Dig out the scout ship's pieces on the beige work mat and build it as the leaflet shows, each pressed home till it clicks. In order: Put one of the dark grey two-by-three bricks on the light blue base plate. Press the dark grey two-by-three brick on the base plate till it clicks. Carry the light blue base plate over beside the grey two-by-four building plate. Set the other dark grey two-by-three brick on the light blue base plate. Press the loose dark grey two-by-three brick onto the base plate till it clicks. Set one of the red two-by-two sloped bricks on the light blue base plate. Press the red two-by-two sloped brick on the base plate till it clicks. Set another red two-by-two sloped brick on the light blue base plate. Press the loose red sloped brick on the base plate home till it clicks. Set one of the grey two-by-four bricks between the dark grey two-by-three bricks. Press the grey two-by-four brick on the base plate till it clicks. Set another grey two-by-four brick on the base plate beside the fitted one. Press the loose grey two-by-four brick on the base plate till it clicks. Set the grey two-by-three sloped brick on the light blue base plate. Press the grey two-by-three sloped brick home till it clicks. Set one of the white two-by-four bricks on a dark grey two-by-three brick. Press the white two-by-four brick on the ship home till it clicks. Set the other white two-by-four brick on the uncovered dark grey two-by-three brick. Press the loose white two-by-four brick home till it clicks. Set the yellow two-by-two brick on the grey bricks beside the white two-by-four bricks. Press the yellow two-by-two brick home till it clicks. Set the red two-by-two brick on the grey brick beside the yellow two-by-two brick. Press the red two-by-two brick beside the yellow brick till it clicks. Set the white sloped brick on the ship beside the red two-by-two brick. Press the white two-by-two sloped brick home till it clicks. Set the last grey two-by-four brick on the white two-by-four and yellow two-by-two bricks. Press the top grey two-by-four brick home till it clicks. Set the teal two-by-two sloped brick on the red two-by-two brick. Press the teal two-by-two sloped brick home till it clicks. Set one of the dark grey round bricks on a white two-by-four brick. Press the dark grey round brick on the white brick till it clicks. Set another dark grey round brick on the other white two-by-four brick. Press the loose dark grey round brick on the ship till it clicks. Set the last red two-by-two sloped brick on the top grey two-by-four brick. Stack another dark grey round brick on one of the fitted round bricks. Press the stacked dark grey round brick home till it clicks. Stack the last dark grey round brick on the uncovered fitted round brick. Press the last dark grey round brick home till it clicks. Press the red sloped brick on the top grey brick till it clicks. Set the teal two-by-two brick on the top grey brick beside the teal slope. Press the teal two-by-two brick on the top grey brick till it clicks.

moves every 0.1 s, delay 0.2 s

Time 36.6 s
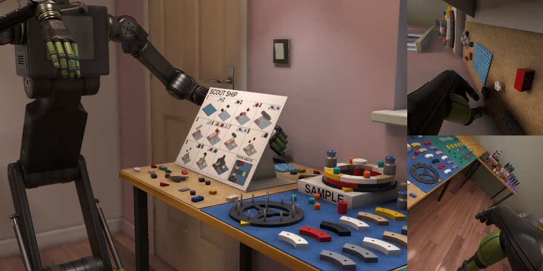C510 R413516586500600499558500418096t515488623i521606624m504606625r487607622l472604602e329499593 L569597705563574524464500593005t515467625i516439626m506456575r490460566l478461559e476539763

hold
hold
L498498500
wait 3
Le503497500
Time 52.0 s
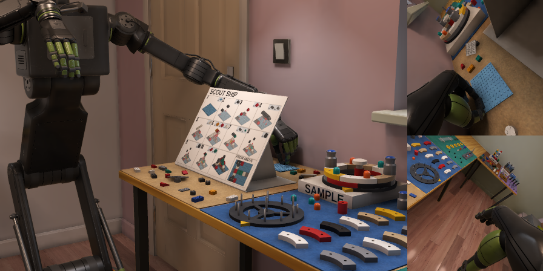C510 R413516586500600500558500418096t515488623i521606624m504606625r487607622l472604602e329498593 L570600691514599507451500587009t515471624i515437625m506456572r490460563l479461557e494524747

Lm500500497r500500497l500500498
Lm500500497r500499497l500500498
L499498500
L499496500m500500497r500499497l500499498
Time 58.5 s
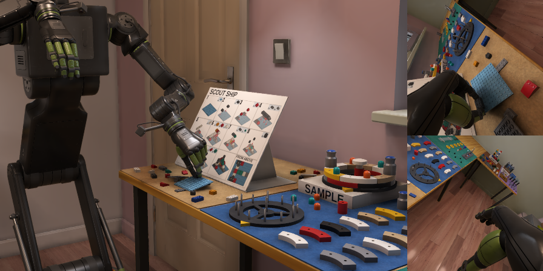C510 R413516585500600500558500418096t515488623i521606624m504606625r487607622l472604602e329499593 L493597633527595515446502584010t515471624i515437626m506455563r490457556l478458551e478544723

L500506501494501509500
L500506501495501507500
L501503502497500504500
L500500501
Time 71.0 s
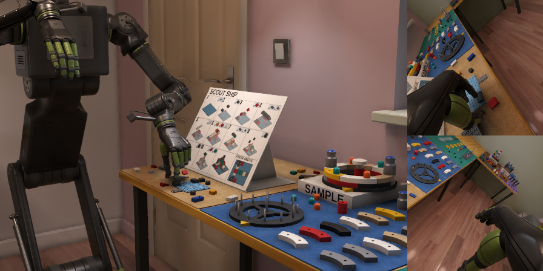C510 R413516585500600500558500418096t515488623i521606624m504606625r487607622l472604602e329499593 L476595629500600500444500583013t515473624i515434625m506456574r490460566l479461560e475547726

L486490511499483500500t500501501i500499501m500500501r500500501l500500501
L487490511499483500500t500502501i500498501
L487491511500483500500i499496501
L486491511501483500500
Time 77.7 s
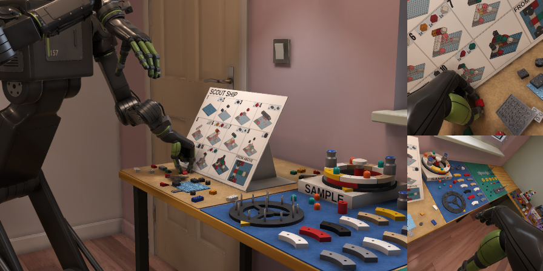C510 R459516581500600500588500453096t515488623i521606624m504606625r487607622l472604602e381499550 L484601662504600492410500456003t515466624i516440625m506456571r490460563l479461557e432559727

L499498501m500500497r500500497l500500498
L499493501e505498500
L500487499i502514495m500500497r500499497l500499498
L502484494500499500500
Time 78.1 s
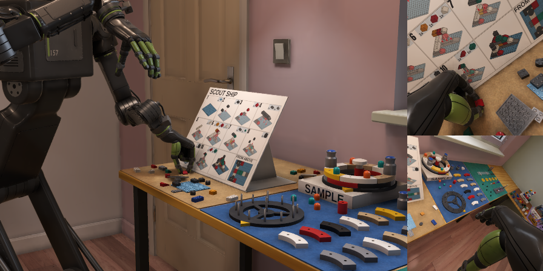C510 R459516581500600500588500453096t515488623i521606624m504606625r487607622l472604602e381499550 L484601662504600492410500456003t515466624i516440625m507456567r491460560l479461554e432559727

L504484486500498500500
L508484474500497500500t502486495m500499498r499499499l500499499
L511484465500496500500
L513488459500495500500
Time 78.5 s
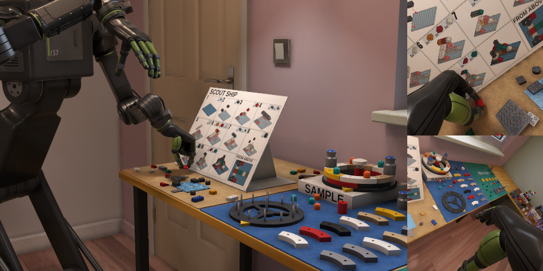C510 R459516581500600500588500453096t515488623i521606624m504606625r487607622l472604602e381499550 L485594658504600492411500454003t515466624i516440625m507456565r491459557l479460552e435558719

L513495458500495500500m500500499r500498499l500499499
L513504459500495500500
L512510462499495499500e511481460
L509512470499497499500e514481471
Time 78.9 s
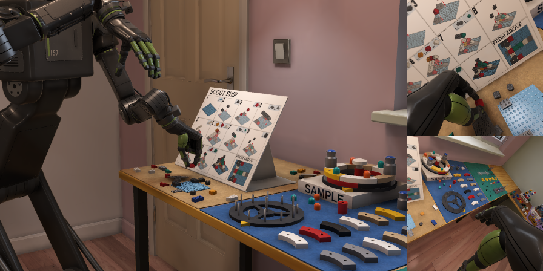C510 R459516581500600500588500453096t515488623i521606624m504606625r487607622l472604602e381498550 L491591640504600493415500448003t515466624i516440625m507455563r490458556l478458551e439553698

L507510481500498500500e512485480
L503506492e506492489
Le502497497
L499499501499500500500
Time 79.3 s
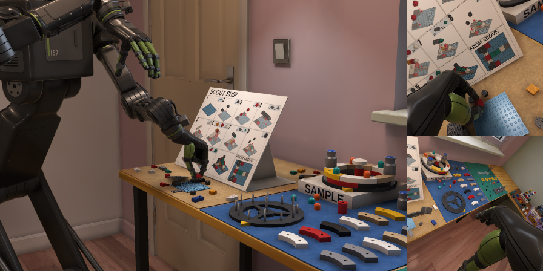C510 R459516581500600500588500453096t515488623i521606624m504606625r487607622l472604602e381499550 L495596628505600494417500444003t515466624i516440625m507455563r490457556l478458551e444547689

hold
hold
L499502501499500499500
L499506502499499498500e502499501
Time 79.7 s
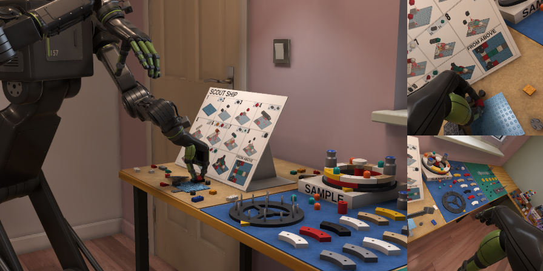C510 R459516581500600500588500453096t515488623i521606624m504606625r487607622l472604602e381498550 L495596628505600493417500444003t515466624i516440625m507455563r490457556l478458551e444547689

L499506503e505498502
L499503503e505498502
L499503503e504498501
L499502502e504497500
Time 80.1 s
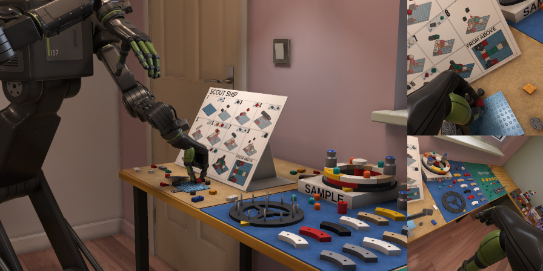C510 R459516581500600500588500453096t515488623i521606624m504606625r487607622l472604602e381499550 L495599628507599492418501443003t515466624i516440625m507455563r490457556l478458551e445547690

L499501501e503498500
hold
hold
hold
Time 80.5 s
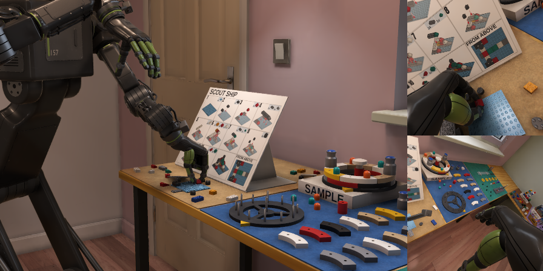C510 R459516581500600500588500453096t515488623i521606624m504606625r487607622l472604602e381499550 L495600628507599492418501443003t515466624i516440625m507455563r490457556l478458551e446546691

hold
L500501501
hold
hold
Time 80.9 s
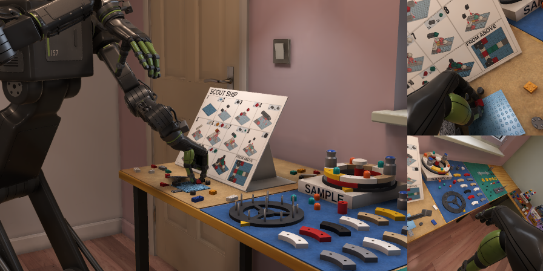C510 R459516581500600500588500453096t515488623i521606624m504606625r487607622l472604602e381498550 L495600628507599492418501443003t515466624i516440625m507455563r490457556l478458551e446546691

hold
L500500502500501500500
L500500503
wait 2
Lt501493498i501507498
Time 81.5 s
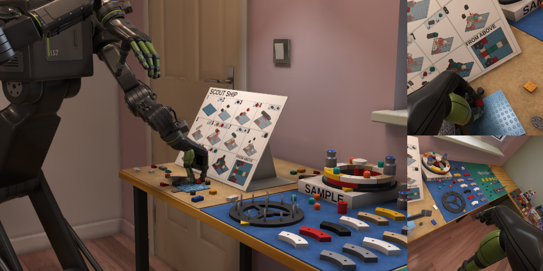C510 R459516581500600500588500453096t515488623i521606624m504606625r487607622l472604602e381499550 L495600628507599492417501444003t515466624i516441625m507455563r490457556l478458551e446546691

L500499502t499500500i500500501
Lt500502500i500498500
L500499502t500504500i500496500
L500497502
L500495501501500501500
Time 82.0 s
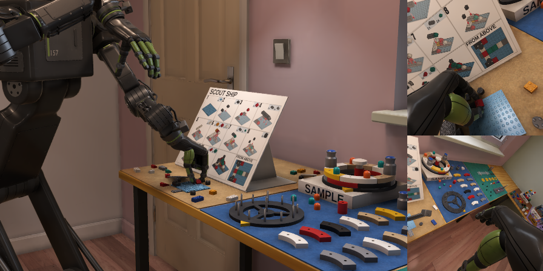C510 R459516581500600500588500453096t515488623i521606624m504606625r487607622l472604602e381498550 L495600629507599492417501444006t515468624i516439626m507455563r490457556l478458551e446546691

L500492500504500504500t500502500m500500502r500501501l500501501
L499490498507500506500i499499500r500501502e508487485
L493492494505500504500m500501507r500502506l501502505e508486485
L488495490m500501504r500501504l500501504e504490488
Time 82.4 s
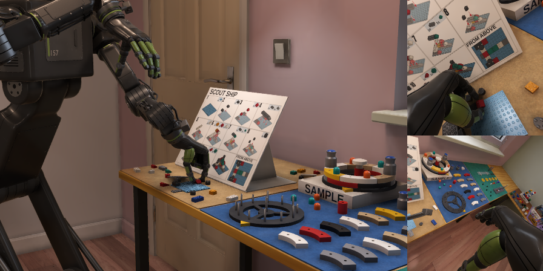C510 R459516581500600500588500453096t515488623i521606624m504606625r487607622l472604602e381499550 L495598629503600496417500444010t515471624i516436626m507455563r490458556l478459551e448544688

L491497493m499501508l501501506e501494492
Lr500502503l500501504
Lm500500505r500502503l501501504
Lr500501503l500500502
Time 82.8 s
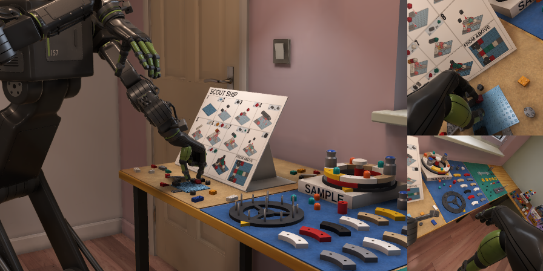C510 R459516581500600500588500453096t515488623i521606624m504606625r487607622l472604602e381498550 L492596625501600500417500444011t515471624i515435626m507457569r490459561l478460556e449541686

Lr500500502
hold
Lr500499501
L500499502r500499501
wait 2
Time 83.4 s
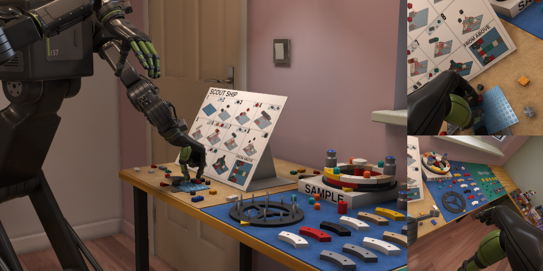C510 R459516581500600500588500453096t515488623i521606624m504606625r487607622l472604602e381498550 L492596625500600500417500444011t515471624i515435626m507457574r490460565l479461560e449541685

hold
L499500502
L499502502e503498499
L498508501e504496498
L497514500e503495496
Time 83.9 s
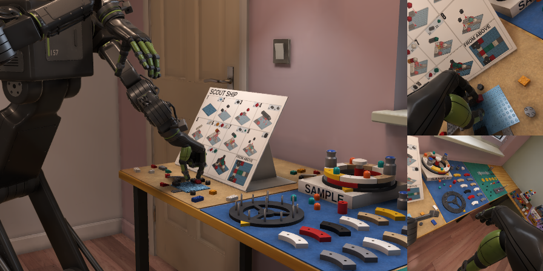C510 R459516581500600500588500453096t515488623i521606624m504606625r487607622l472604602e381498550 L492597626500600499417500444011t515471624i515435626m507457574r490460566l479461560e450541686

L496516501500501501500e501498496
L496518502i500499500e500500498
L497519505500500503500e501501501
L497517507e502502505
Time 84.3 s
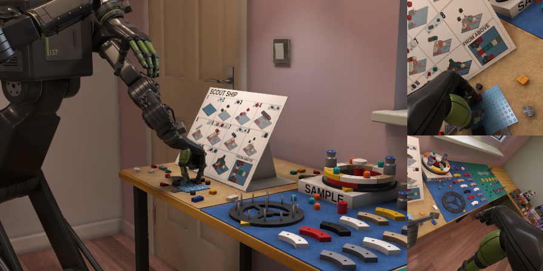C510 R458516581501600500588499453096t515488623i521606624m504606625r487607622l472604602e381498550 L492598625503600500417503444010t515471624i515436625m507457574r490460566l479461560e452539685

L497508505i499497502e505499505
L497499502e505497502
L497494501i499495502
L498490502
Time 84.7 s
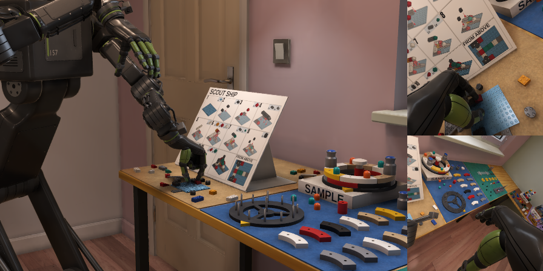C510 R459517581500600500588500453096t515488623i521606624m504606625r487607622l472604602e381499550 L492598626502600500417501444010t515471624i515436625m507457574r490460566l479461560e454537686

L499491502i500499500
Li500501500
hold
hold
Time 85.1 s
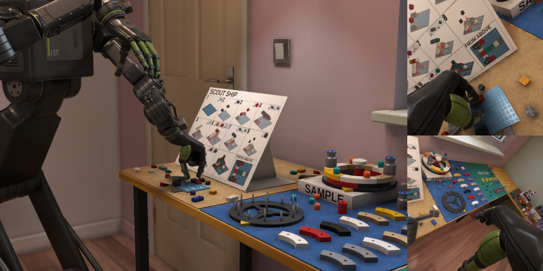C510 R459516581500600500588500453096t515488623i521606624m504606625r487607622l472604602e381498550 L492595626500600500417500444012t515471624i515433626m507457574r490460566l479461560e455537687

Li500501499
hold
L498498504500502500500
L495497509500506500500
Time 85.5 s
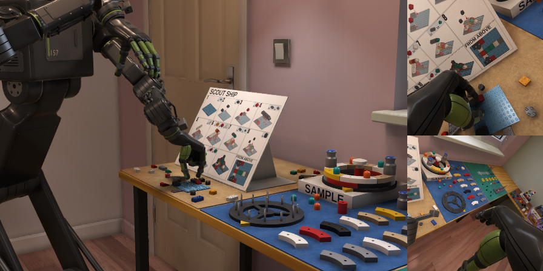C510 R459516581500600500588500453096t515488623i521606624m504606625r487607622l472604602e381498550 L492595626500600500417500444011t515471624i515435625m507457574r490460566l479461560e455537687

L491497516500510500500
L488497522500514500500
L487497525500517500500
L486497526500517500500
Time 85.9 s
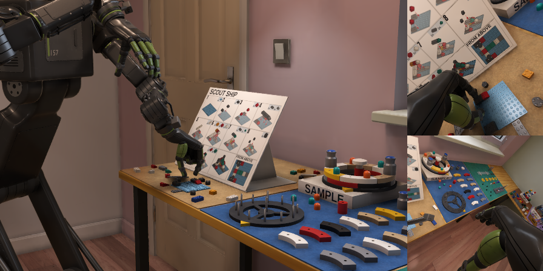C510 R459516581500600500588500453096t515488623i521606624m504606625r487607622l472604602e381498550 L488594631500600500410500456011t515471624i515435625m507457574r490460566l479461560e457540697

L485497526500517500500e509501539
L485498525500518500500e509497538
L485499526500518500500e507496538
L486499526500517500500
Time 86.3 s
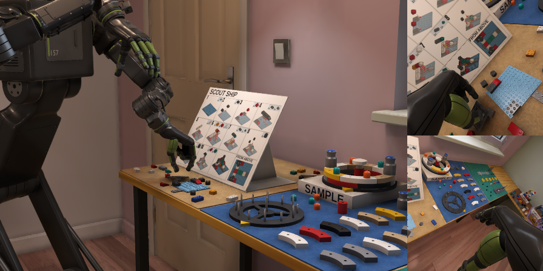C510 R459516581500600500588500453096t515488623i521606624m504606625r487607622l472604602e381498550 L482594642500600500402500482011t515471624i515435625m507457574r490460566l479461560e461541715

L486499525501517500500
L485499525501517501500
L485499525500517501500
L486500525500517500500
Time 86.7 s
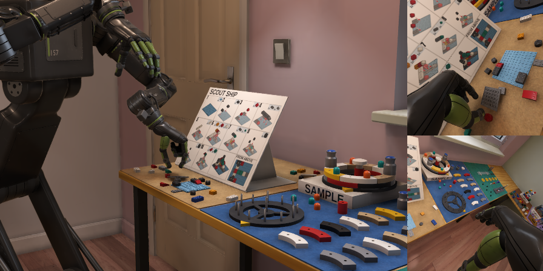C510 R459516581500600500588500453096t515488623i521606624m504606625r487607622l472604602e381498550 L476593653500600500400500508011t515471624i515435625m507457574r490460566l479461560e462539731

L486500525500517500500
L485500525500518500500e501483535
L485501525500518500500e500481534
L486501525500517500500e498480533
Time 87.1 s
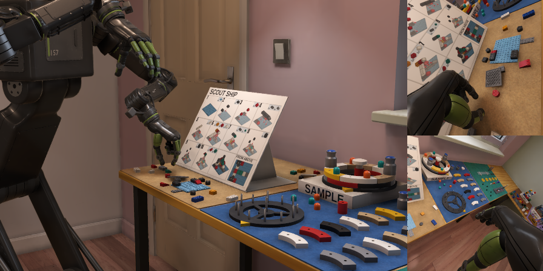C510 R459516581500600500588500453096t515488623i521606624m504606625r487607622l472604602e381499550 L469594664500600500406500534011t515471624i515435625m507457574r490460566l479461560e462533747

L486501525500517500500
L485502525500517500500
L484502525500517500500
L485502525500517500500
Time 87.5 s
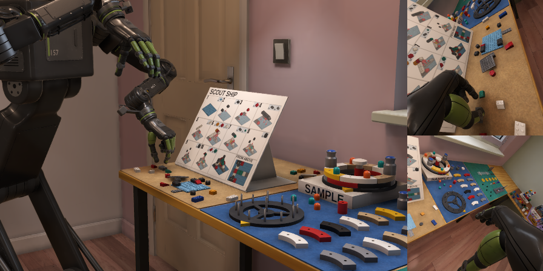C510 R459516581500600500588500453096t515488623i521606624m504606625r487607622l472604602e381498550 L463595674500600500418500557011t515471624i515435625m507457574r490460566l479461560e459524761

L487502521500516500500
L490502517500512501500
L493501511500507501500
L497501504500503500500
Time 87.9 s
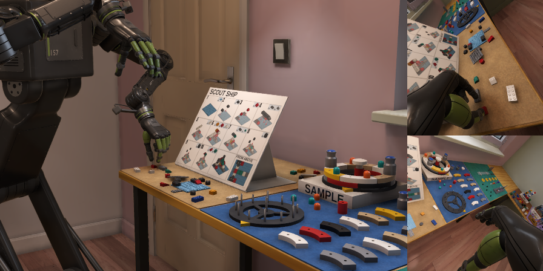C510 R459516581500600500588500453096t515488623i521606624m504606625r487607622l472604602e381498550 L457596684500600500433500574011t515471624i515435625m507457574r490460566l479461560e456516771

L499500500
hold
hold
hold
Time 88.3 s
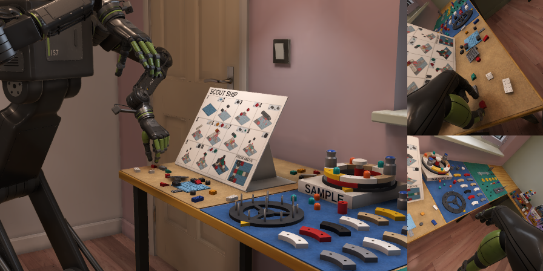C510 R459516581500600500588500453096t515488623i521606624m504606625r487607622l472604602e381498550 L457596685500600500435500576011t515471624i515435625m507457574r490460566l479461560e456515772

hold
L499499499
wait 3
L499506501500499500500
L499512502
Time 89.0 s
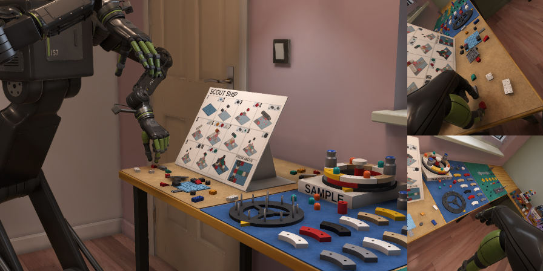C510 R459516581500600500588500453096t515488623i521606624m504606625r487607622l472604602e381498550 L457596684500600500435500576011t515471624i515435625m507457574r490460566l479461560e456515772

L499511502500499500500
L499507501
L499504500
L499501500
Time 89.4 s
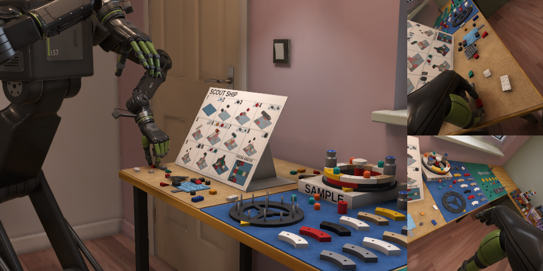C510 R459516581500600500588500453096t515488623i521606624m504606625r487607622l472604602e381498550 L457601685500600500434500575011t515471624i515435625m507457574r490460566l479461560e455518771

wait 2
Lt501496500i500503500
hold
L499500501
Lt501495500i500503500
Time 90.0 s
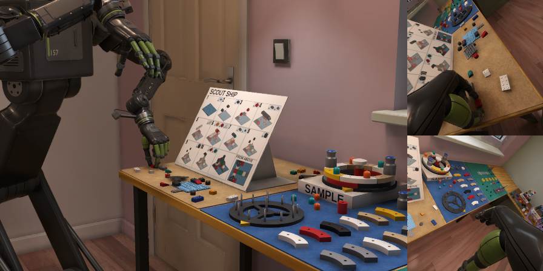C510 R459516581500600500588500453096t515488623i521606624m504606625r487607622l472604602e381498550 L456601685500600500434500575009t514471624i515437625m507457574r490460566l479461560e455518771

Lt500495500i500503500
Li500503500
Lt500494500i500504501
L500501500t501496499i500502500
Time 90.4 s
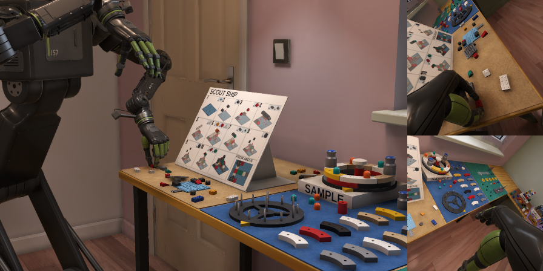C510 R459516581500600500588500453096t515488623i521606624m504606625r487607622l472604602e381498550 L456601685500600500434500575006t514468625i515439625m507457574r490460566l479461560e455518771

Lt501490497i501508497m500500498r500500498l500500498
Lt502485495i502512495m500500497r500500497
Li502512495l501500497
Lt502484495i502513496m500500497r500500497
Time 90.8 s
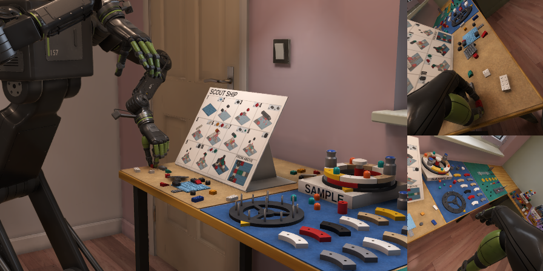C510 R459516581500600500588500453096t515488623i521606624m504606625r487607622l472604602e381498550 L456601685500600500434500575004t514467625i516441625m507456572r490460564l478461558e455518771

Lm500500497r500500497l501499498
Lm500500497l501500498
Li502513495m500500497r500500497l500500498
L500497500
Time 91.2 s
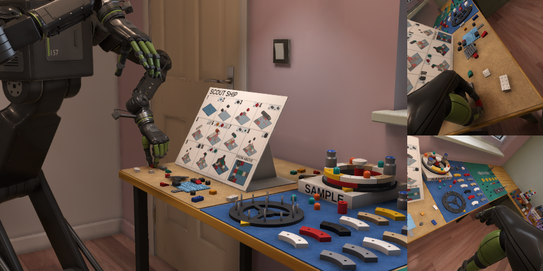C510 R459516581500600500588500453096t515488623i521606624m504606625r487607622l472604602e381498550 L456601685500600500434500575003t515467624i516441625m507456569r491460561l479460555e455518771

L499490500m500500497r500499497l500500498
L500487498500502500500
L502491493500506500500m500500497l500499498
L504495486500511500500r499499498
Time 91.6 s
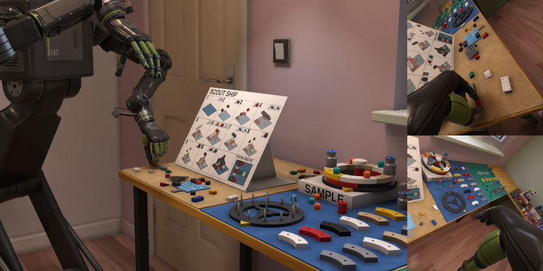C510 R459516581500600500588500453096t515488623i521606624m504606625r487607622l472604602e381498550 L457598684500600500435500576003t515466624i516441625m507456566r491459558l479460553e455516772

L507495479500515500500e515496486
L508495475500518500500m500499498r499499499l500499499
L509495475500519499500
L508495475500518500500
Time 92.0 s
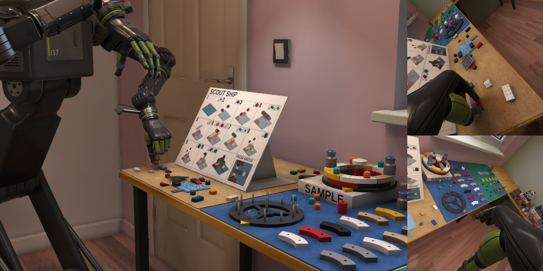C510 R459516581500600500588500453096t515488623i521606624m504606625r487607622l472604602e381498550 L460596676500600500452500588003t515466624i516441625m507456563r490458556l478459552e461515766

L508495475500518500500
L507496475500519500500
L507497475500519500500
L508497475500518500500
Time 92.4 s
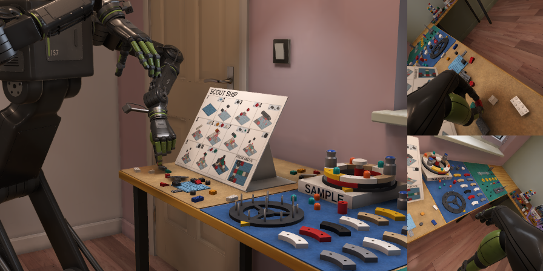C510 R459516581500600500588500453096t515488623i521606624m504606625r487607622l472604602e381498550 L464594665500600500478500598004t515466624i516441625m507455562r490458556l478459551e469512757

L508497475500518500500e524476460
L506497476500519501500e524469453
L504498477500518501500e521463446
L508499478500515499500e514469449
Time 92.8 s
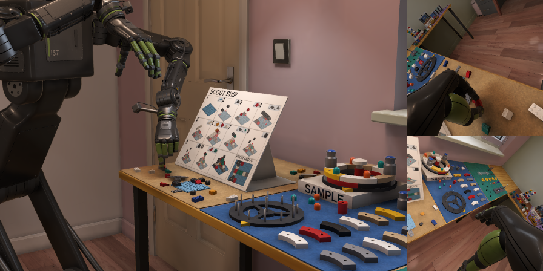C510 R459516581500600500588500453096t515488623i521606624m504606625r487607622l472604602e381499550 L468594654500600500506500600004t515466624i516441625m507455562r490458556l478459551e479502740

L510499482501512498500e504496476
L506499486500511500500e497520498
L502499489500512502500e497520497
L504498485500514501500e497518489
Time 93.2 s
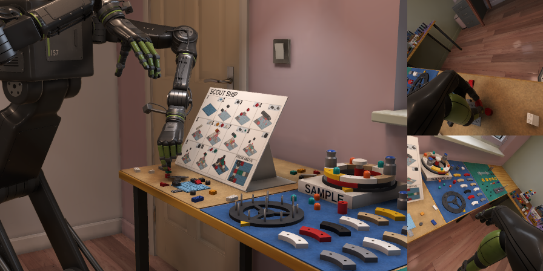C510 R459516581500600500588500453096t515488623i521606624m504606625r487607622l472604602e381499550 L472594646501600501525499597004t515466624i516441625m507455562r490458556l478459551e482499728

L506499478500517500500e496522482
L508500475499519500500e495522475
L508501474499519500500
L509501475500519499500
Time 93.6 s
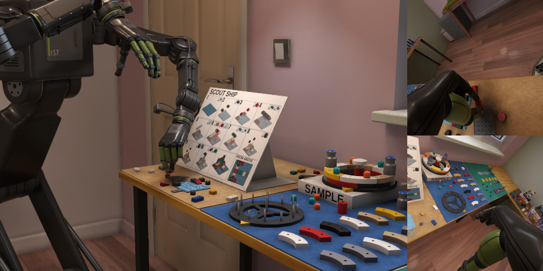C510 R459516581500600500588500453096t515488623i521606624m504606625r487607622l472604602e381499550 L475594637500600500548500588004t515466624i516441625m507455562r490458556l478459551e481507721

L508502476500519499500
L509501476499518500500
L509502476500518500500
L507503480500515499500
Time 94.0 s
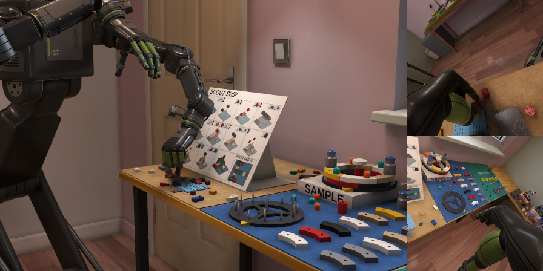C510 R459516581500600500588500453096t515488623i521606624m504606625r487607622l472604602e381498550 L479595626500600500570500571004t515466624i516441625m507455562r490458556l478459551e477514705

L505502485500511499500
L503500493500506500500
hold
L500499502
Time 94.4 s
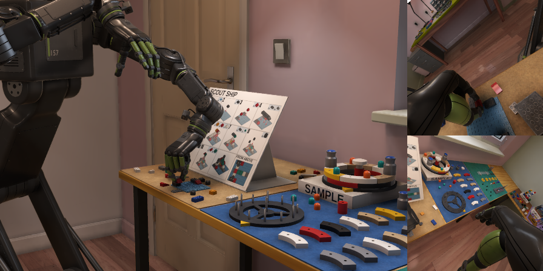C510 R459516581500600500588500453096t515488623i521606624m504606625r487607622l472604602e381498550 L482596619499600500581500558004t515466624i516441625m507455562r490458556l478459551e471516689

L500499502500500499500
L500499502
L501499503
L503500504
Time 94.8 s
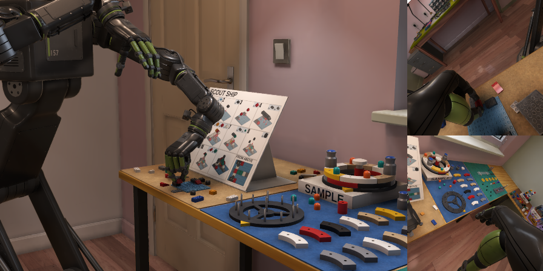C510 R459516581500600500588500453096t515488623i521606624m504606625r487607622l472604602e381498550 L482596619500600500582500558004t515466624i516441625m507455562r490458556l478459551e471516689

L502502504500499501500
L499505503
L498505503
L498503502
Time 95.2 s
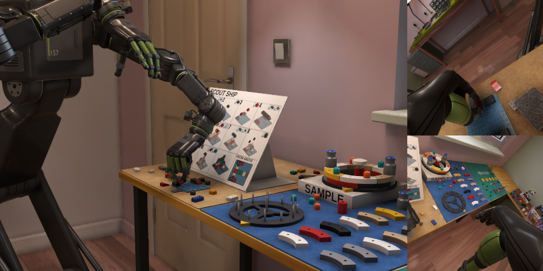C510 R459516581500600500588500453096t515488623i521606624m504606625r487607622l472604602e381498550 L483598620499600501581501558004t515466624i516441625m507455562r490458556l478459551e470517688

L499502502
L499502503
hold
L499500502
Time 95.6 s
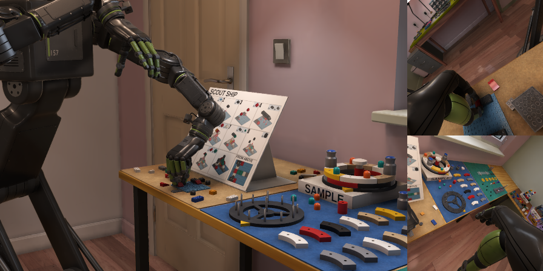C510 R459516581500600500588500453096t515488623i521606624m504606625r487607622l472604602e381498550 L483599620499600500581500558003t514466624i516441625m507455562r490458556l478459551e469518688

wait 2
L498500502
hold
L498500502
L498500502
